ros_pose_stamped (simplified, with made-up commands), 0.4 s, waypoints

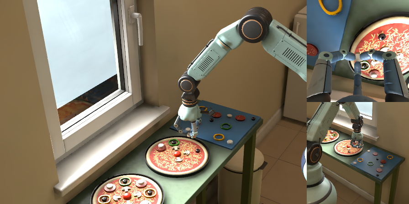R 529 30 55, 0 -1 -100, 29 96 -1, 16, tips 0 -16 132, 14 6 131, -15 8 132. Base. Camera -81 1436 1097, 42 -76 -50, -89 -46 -5
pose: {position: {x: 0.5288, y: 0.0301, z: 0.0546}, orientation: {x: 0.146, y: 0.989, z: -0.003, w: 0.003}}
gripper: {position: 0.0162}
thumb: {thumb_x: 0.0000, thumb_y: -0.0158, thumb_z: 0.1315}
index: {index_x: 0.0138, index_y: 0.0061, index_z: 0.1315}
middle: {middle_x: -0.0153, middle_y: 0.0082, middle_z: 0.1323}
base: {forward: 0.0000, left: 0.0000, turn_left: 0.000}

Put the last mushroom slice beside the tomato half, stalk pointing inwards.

pose: {position: {x: 0.5616, y: 0.1246, z: 0.0538}, orientation: {x: -0.012, y: 1.000, z: -0.001, w: 0.001}}
gripper: {position: 0.0136}
thumb: {thumb_x: 0.0000, thumb_y: -0.0165, thumb_z: 0.1312}
index: {index_x: 0.0121, index_y: 0.0067, index_z: 0.1300}
middle: {middle_x: -0.0121, middle_y: 0.0075, middle_z: 0.1303}
base: {forward: 0.0000, left: -0.0002, turn_left: 0.000}
